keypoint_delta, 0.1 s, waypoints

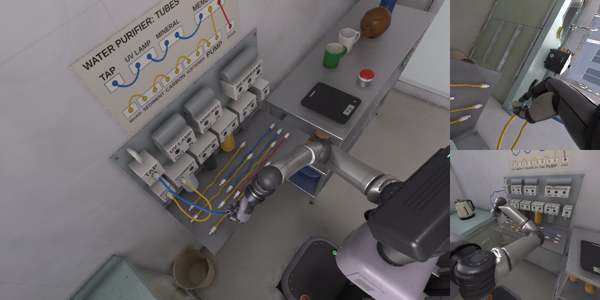R -102 801 245, -76 61 22, -8 25 -97, 3, tips 12 27 104, 13 49 105, 6 38 53, -8 36 47. Base. Camera 1786, -13 85 51, 99 15 0

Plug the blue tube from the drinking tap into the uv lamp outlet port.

R529466535476463496480469508t501513496i502488496m500500500r500499501 B500500500
